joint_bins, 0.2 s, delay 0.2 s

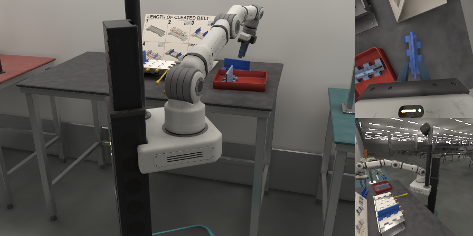R joints -46 65 30 15 84 -87, 544 581 94, -17 19 -97, 75 66 0, 26. Torso joints 461. Base. Camera -296 -1187 585, 24 88 -40, 96 -27 -2

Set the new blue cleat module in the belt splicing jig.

127 130 133 128 121 127 60 128 128 128 128
